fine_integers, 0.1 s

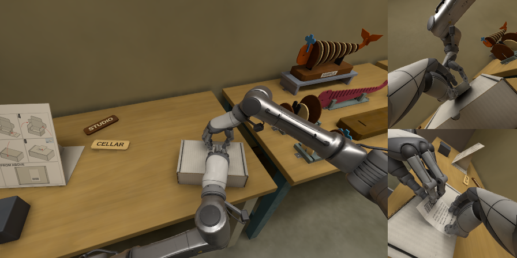R 613 -70 93, -3 1 -100, 2 100 1, 34, tips 14 26 134, 25 76 135, 6 76 135, -11 77 131. L 532 -65 115, 77 -1 -64, -64 11 -76, 9, tips 17 -41 135, 25 -67 135, 7 -67 134, -11 -47 60. Base. Head 2 44. Camera 133 3 642, 72 3 -69, 4 -100 0
61274,-6953,9329,-326,-31153,-83,3380,1446,2574,13440,2455,7590,13531,605,7558,13511,-1146,7674,13145,53233,-6535,11520,-15940,17829,-7556,940,1691,-4109,13492,2499,-6680,13454,662,-6658,13432,-1072,-4694,6038,0,0,0,362,7671

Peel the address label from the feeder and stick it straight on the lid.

61248,-7162,8203,-381,-31048,-24,3498,1424,2529,13419,2458,7586,13533,563,7608,13664,-1150,7693,13149,53337,-6574,11461,-15940,17848,-7543,516,1843,-4770,13338,2492,-6983,13456,657,-7057,13433,-1071,-4700,6038,-7,-4,1,363,7671
